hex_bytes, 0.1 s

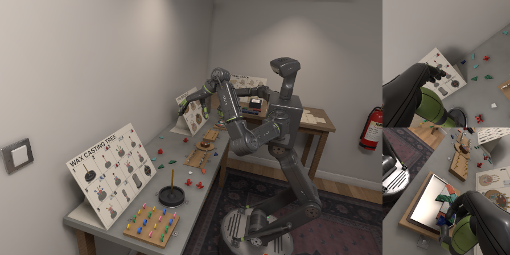R 315 693 1817, -1 100 0, -41 0 -91, 5, tips 18 32 107, 18 59 108, 7 45 63, -10 43 56, -22 41 51. L 38 376 1014, -1 100 0, 95 1 -32, 96, tips 15 12 123, 21 -106 124, 4 -106 125, -13 -107 122, -28 -104 102. Base. Camera 736, 3 40 92, 100 -7 0

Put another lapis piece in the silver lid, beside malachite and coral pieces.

8007F981C8008017F1FFF800800800800800800800800800800800800800800800800800800800800800000800800800800800800800800800800800800800800800800800800
